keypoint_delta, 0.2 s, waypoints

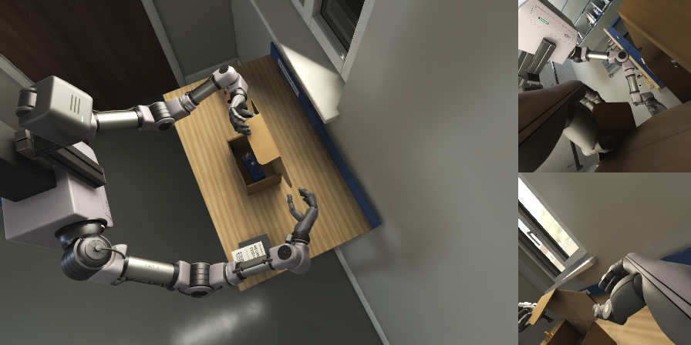R 93 1039 313, -42 20 89, 89 -12 45, 28, tips 15 25 125, 22 68 125, 5 68 125, -13 68 122, -33 69 109. L -55 995 558, 72 -20 -66, 69 14 71, 41, tips 15 -19 125, 23 -74 125, 5 -74 125, -13 -75 122, -34 -75 110. Base. Camera 2026, -3 93 36, 100 3 0

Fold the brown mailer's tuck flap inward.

R500500500496501498504499502t500500500i500501500m500500500r500500500l500500500 L496485499501525499511510507t500500500i500503499m500500500r500500500l500500500
